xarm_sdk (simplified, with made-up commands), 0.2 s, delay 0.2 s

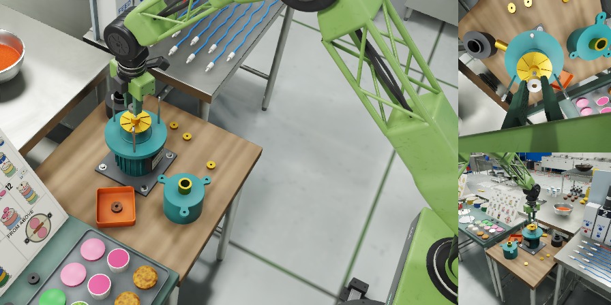R 922 8 232, 0 1 -100, -95 30 0, 23. Base. Camera 417 723 1190, 19 -59 -78, -88 -45 12
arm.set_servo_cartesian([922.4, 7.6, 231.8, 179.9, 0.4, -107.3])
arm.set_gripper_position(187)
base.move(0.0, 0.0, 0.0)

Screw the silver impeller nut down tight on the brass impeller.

arm.set_servo_cartesian([919.7, 2.7, 221.5, 179.7, 0.1, -101.5])
arm.set_gripper_position(0)
